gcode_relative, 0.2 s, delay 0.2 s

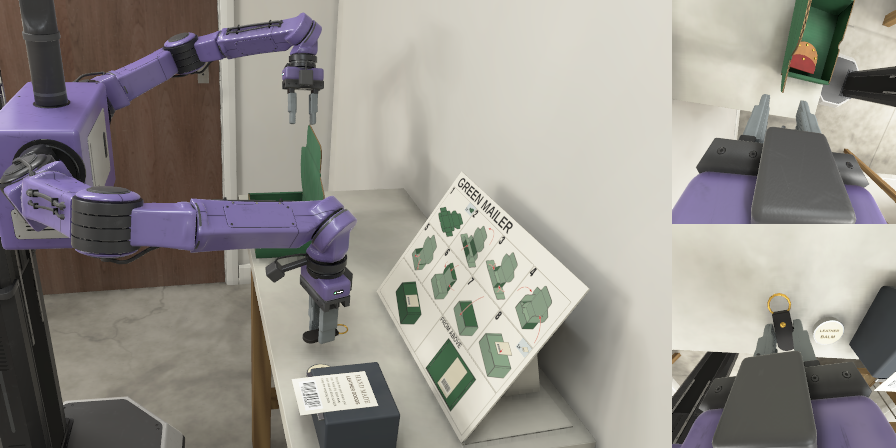R 548 -420 926, 0 0 -100, 32 -95 0, 26. L 581 185 1113, -2 -38 -93, -100 -8 5, 40. Base. Camera 383 -1321 1606, 17 87 -46, 98 -17 6

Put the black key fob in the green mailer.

T1 G91 G1 X0.2 Y0.1 Z14.2 A0.0 B0.0 C0.0 S23.9
